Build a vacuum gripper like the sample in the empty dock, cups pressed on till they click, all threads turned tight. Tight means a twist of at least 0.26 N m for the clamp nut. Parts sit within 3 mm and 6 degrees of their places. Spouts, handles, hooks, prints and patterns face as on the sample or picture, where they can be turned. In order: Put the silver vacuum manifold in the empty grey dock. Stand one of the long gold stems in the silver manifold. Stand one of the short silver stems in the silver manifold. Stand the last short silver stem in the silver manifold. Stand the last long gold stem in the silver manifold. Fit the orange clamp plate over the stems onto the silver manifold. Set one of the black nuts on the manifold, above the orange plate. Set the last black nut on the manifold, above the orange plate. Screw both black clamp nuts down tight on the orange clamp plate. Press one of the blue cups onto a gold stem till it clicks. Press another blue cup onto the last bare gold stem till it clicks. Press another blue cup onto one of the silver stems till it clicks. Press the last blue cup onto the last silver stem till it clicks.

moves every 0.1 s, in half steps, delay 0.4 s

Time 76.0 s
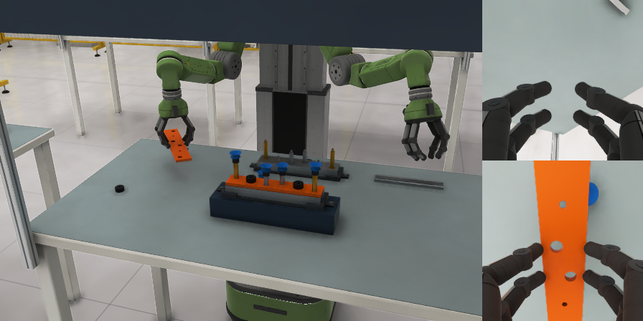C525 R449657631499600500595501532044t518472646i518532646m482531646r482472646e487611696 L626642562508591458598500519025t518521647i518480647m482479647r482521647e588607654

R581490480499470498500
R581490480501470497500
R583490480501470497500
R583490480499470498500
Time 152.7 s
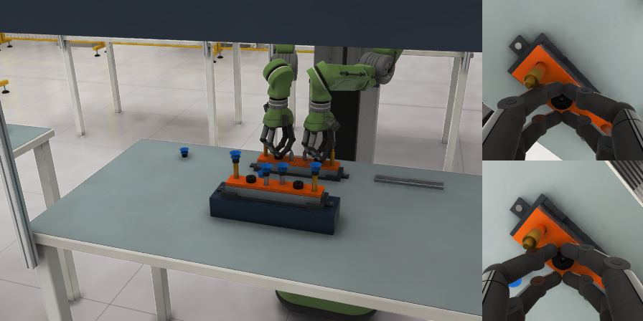C525 R530664623500600500590500543002t518488644i518505645m482507644r482491644e541615698 L561664612500600500410500457000t518507644i518494647m482493645r482506646e615610667

R501498502500430500500t500504498i500492497m500492496r500509496 L501498502500432500500
R501500502500400500500t500497501i500502502m500501501r500499501 L503498501500400500500
R501500502500390500500t500496502i500505503m500504502r500497502 L503500501500388500500
R501498502500388500500t500497501 L501500502500388500500m500503499
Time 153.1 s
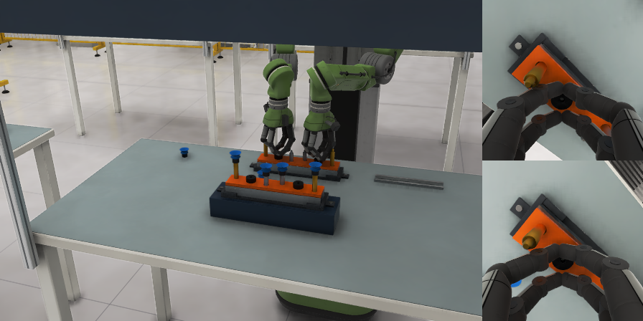C525 R530664623500600500589500545000t518492642i518502642m482504642r482494642e541615698 L561664613500600500411500455000t518507644i518494647m482493645r482506646e615610667

R501498502498386501500t500505498i500494497m500494497r500506497 L501498502500388500500i500504498
R501504502498412501500t500519491i500475484m500476485r500524485 L501504502500412500500
R502514504500456500500t500528483i500463470m500464472r500536472 L501514502500456500500
R501516502500514500500t500524485i500467474m500468475r500532475 L501516502500514500500
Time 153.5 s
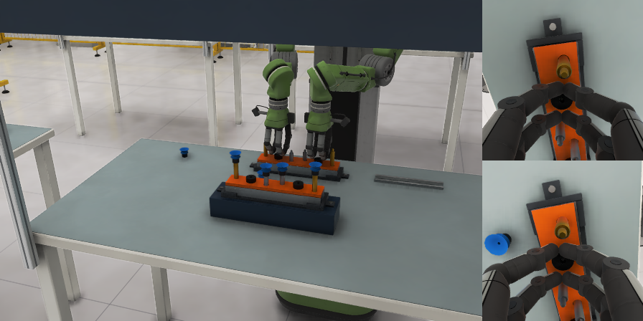C525 R530664623500600500537500593001t518488644i518505645m482507644r482491644e541613698 L561664612500600500463500407000t518507644i518494647m482493645r482506646e615611667

R500508500500570500500t500517490i500475483m500477484r500524484 L501510502500568500500r500496499
R501506502500602500500t500525484i500465472m500466474r500534474 L503508501500602500500
R501506502500614500500t500526484m500465474r500535474 L502504499500614500500t500493498i500512495m500510496r500488495
R501506502500616500500t500527484i500464472m500464474r500536474 L503504501500616500500t500481490i500528482m500527484r500472482
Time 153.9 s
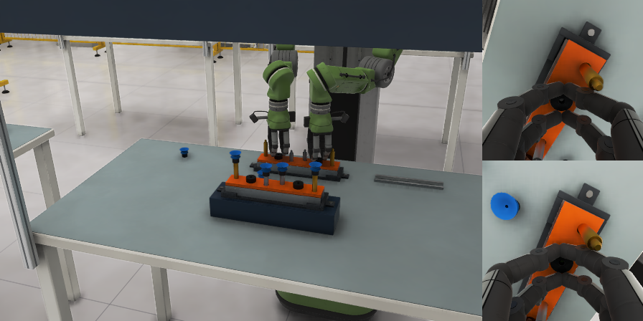C525 R530666623500600500488500599000t518493643i518502643m482504641r482494642e541612699 L561665613500600500511500401000t518507644i518495646m482493645r482506646e615613667

R501506502500616500500i500463472r500537474 L503502501500616500500t500472482i500541467m500539471r500459468e501486502
R501502502502590499500t500527484m500463474 L502496499500592500500t500475483i500540467m500538471r500461468
R501492502502546499500i500462471m500462473r500538473 L502488499500546500500t499477485i500541466
R501488502500490500500t500528483 L502484499498488501500
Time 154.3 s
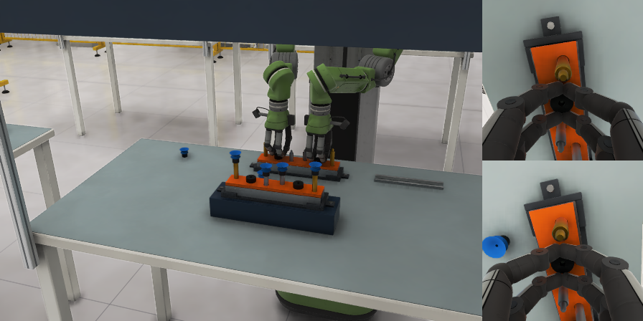C525 R530666623500600499557501582000t518493642i518502643m482504641r482494642e541614699 L561666613500600500443500418000t518506644i518494647m482494644r482506646e615612667

R501490502500434500500i500461469m500462471r500539472 L502486499498432501500i500543465
R502496504500400500500m500461470r500540471 L502492499497400499500m500538471r500459467
R502498504500390500500 L501496502500388500500t500477486i500544464m500539471
R501498502500388500500i500460469r500540470 L501498502500386500500r500458466
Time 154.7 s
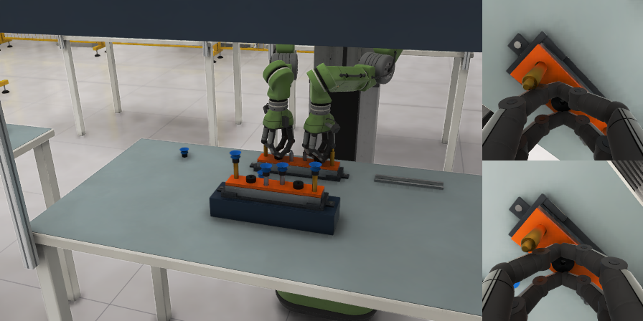C525 R530665623500600500589500546000t518494643i518503644m482503643r482494643e541615698 L561665613500600501411500455000t519499641i518495647m482497643r482504645e615610667

R501500502500386500500t500528482m500460469r500541469 L502498499500386500500i500545463
R502504499498412501500i500459468 L501504502500412500500i500546462
R503514501498456501500t500523487i500466476m500467477r500534477 L501514502500456500500
R502516504500514500500t500516491i500473483m500475484r500526484 L501516502500514500500t500484489i500540470m500532478r500463473
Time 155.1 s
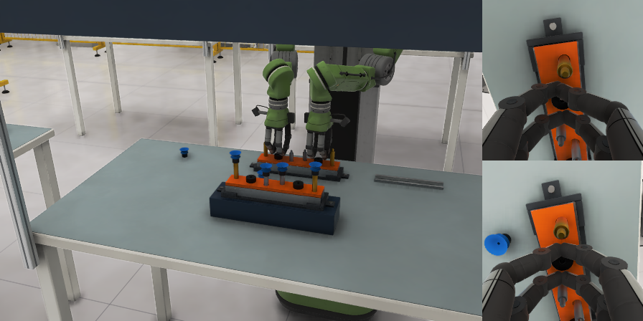C525 R530664623500600500537500593000t518494644i518503644m482503644r482494645e541613699 L561664613500600500463500407000t519498641i518493648m482497643r482505646e615611667

R502516504502568499500t500510495i500483491m500484492r500517491 L501512502500570500500t500490493i500532479m500524485r500471481
R501516502502602499500t500503499i500493497m500495498r500508497 L501508502500602500500t500496497i500523487m500515492r500480488
R501514502502614499500t500498500i500499500m500501501r500502499 L503508501502614499500t500503501i500513494m500505498r500489495
R501512502503616501500m500503502 L503508501502616499500t500507503i500506497m500498501r500496498
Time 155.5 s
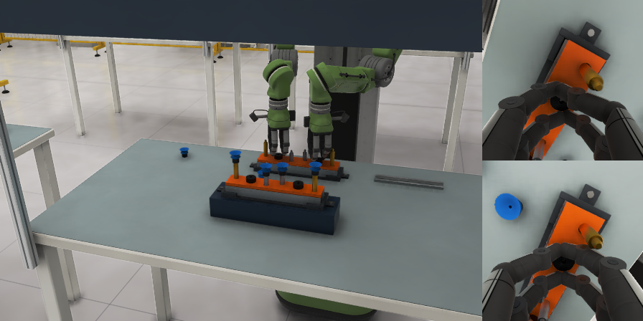C525 R530664623500600499489501599000t518494644i518503645m482503644r482494645e541611699 L561665612500600500511500401000t519498642i518492648m482497644r482506647e615612667

R501512502503616501500i500499499r500503498 L503508501500616500500t500495497i500522487m500514492r500478488
R501506502501592502500 L503502501500590500500t500482489i500538473m500529480r500463474
R501498502501546502500 L502492499499546498500t499475484i500544463m500536472r500456464
R500494500503490501500 L502488499500490500500i500544463
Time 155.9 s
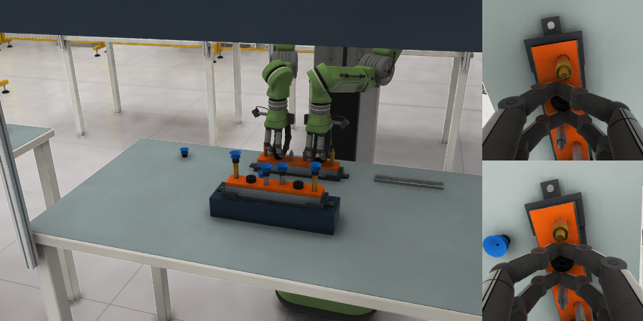C525 R530665623501600499557500582000t518490645i518504646m482502642r482490646e540613699 L560665613500600500443500418000t519501642i518492649m482497643r482508647e615611667

R500494500502434499500t500512494i500483490m500486493r500519490 L502490499498434501500r500456465
R502496504500400500500t500523486i500469477m500471479r500533477 L502496504500400500500t500479486i500545463m500535473
R502496504498390501500t500525483i500465472m500467473r500536472 L501496502500390500500m500536473
R503498503498388501500t500518489i500474482m500475483r500527482 L501498502500386500500
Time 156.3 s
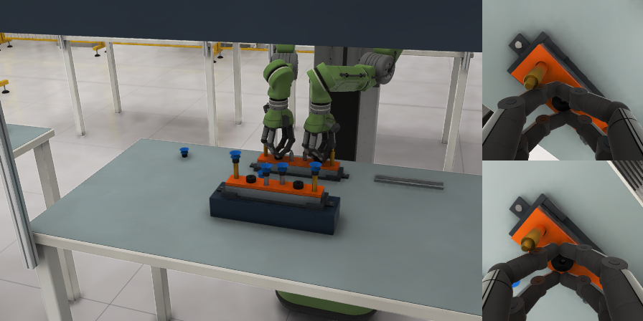C525 R530664623500600499589501546000t518490645i518504645m482504643r482491646e541615699 L561665613500600500411500455000t519499641i518493648m482499642r482507647e615610667

R501500502501386502500t500511493i500483489m500485490r500518489 L503498503500386500500t500478487i500546463r500455465
R501504502501412502500t500504498i500492496m500494497r500509496 L501504502500412500500t500484490i500539471m500529479r500462472
R501514502500456500500t500497501i500502501m500504502r500499501 L500514500500458500500t500490494i500532480m500521487r500470481
R501516502499514498500t500497501i500503502m500504502r500497501 L501516502500514500500t500497498i500523487m500513493r500479488
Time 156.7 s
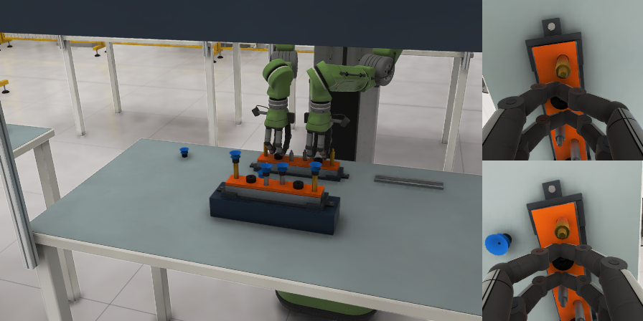C525 R530664623500600500537500593000t518493643i518502644m482502642r482493644e541613699 L561664612500600500463500407000t519498641i518493648m482499642r482507647e615611667

R501510502500570500500 L501510502500568500500t500503501i500513494m500503499r500489495
R501510502500602500500i500502501r500499500 L501506502500602500500t500507502i500506497m500496501r500497498
R501508502500614500500t500503498i500498499m500495499r500506498 L503506501500614500500i500505497m500495501r500497498
R501508502502616499500t500505498i500497498m500493498r500509497 L502506499500616500500t500505502i500505498
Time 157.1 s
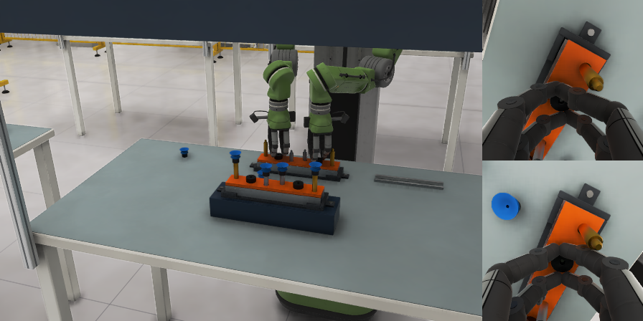C525 R530665623500600500488500599000t518490644i518503644m482506643r482492644e541611699 L561666613500600500510500401000t519499641i518492648m482499643r482506646e615613667

R501508502502616499500t500502499i500500501m500495500r500506499 L502504499500616500500r500496498
R501502502500590500500t500500501i500503502m500498501r500502500 L503498501499590498500t500496498i500513494m500506498r500488494
R501494502500546500500m500498501 L503490501499546498500t500486494i500524486m500517492r500476487
R501490502 L500486500500514500500t500485494i500525485m500519491r500474486
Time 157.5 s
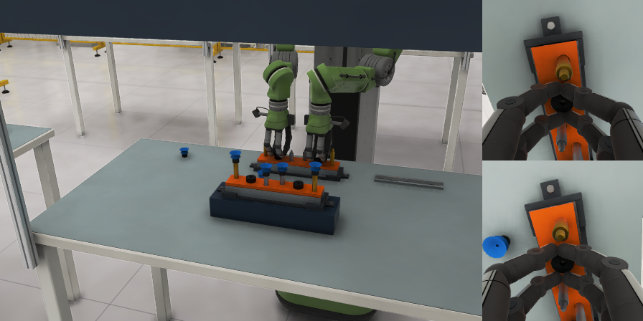C525 R530665623500600499557501582000t518489644i518502643m482506643r482492644e541613699 L561666613500600500443500418000t519505643i518493648m482497642r482508647e615612667

R501492502500504500500t500504498i500497498m500493497r500507497 Lt500486494i500526485m500519490r500473485
Rt500506497i500493497m500491496r500509496 Li500526485m500520490
Rt500507497i500492496m500490495r500510495 Lt499485493i500528483m500521489r500472484
Rt500503499i500496498m500494497r500506497 Lt499485492i500529482m500522488r500470482
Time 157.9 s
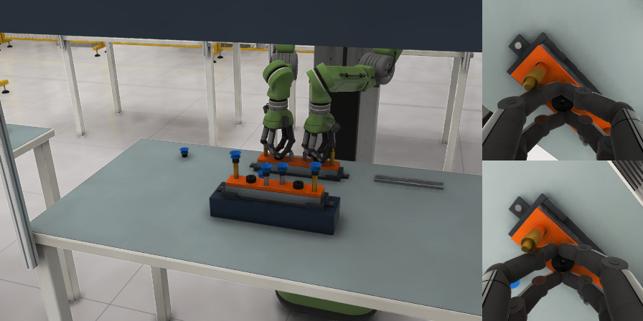C525 R530665623500600500590500544000t518489645i518504645m482506645r482492645e541615699 L561665613500600500410500457000t519504643i518494647m482497642r482507646e615610667

Rt500500501i500501501m500499500r500501500 Lt500484492i500531481m500523487r500469481
Lt500490495i500523487m500515492r500477487
Rm500499500 Lt500497499i500513494m500506498r500487494
Rt500507496i500491495m500490494r500511494 Lt500502501i500505498m500498502r500495498
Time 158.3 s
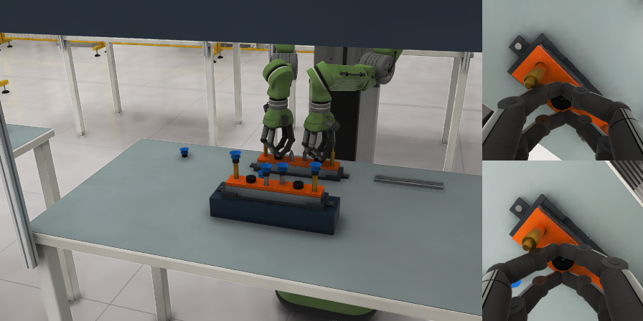C525 R530664623500600500590500543000t518491644i518503644m482505644r482493645e541614699 L561664613500600500410500457000t519503644i518494647m482498643r482507647e615610667

Rt500511494i500484491m500483490r500518490 Lt500502500m500498501
Rt500511494i500483490m500483490r500518490
Rt500504498i500493496m500492496r500509496 Li500505497
Rt500498501i500501501m500501501r500500501
Ri500502501 Lr500496498
Rr500499500 Li500504498
